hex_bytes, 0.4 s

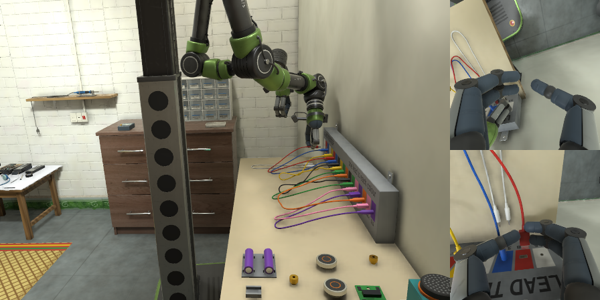R 312 366 1268, -4 100 8, 5 -8 100, 9, tips 0 -16 127, 12 7 130, -12 13 130. L 229 270 1414, 1 100 -1, 48 1 88, 16, tips 0 17 130, 12 -16 130, -12 -16 130. Base. Camera 1225, -1 27 96, 100 5 0

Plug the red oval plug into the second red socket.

7F97EE806800800800FFF8008008008008008008008008007FA7F37FB800800800E01800800800800800800800800800800800800
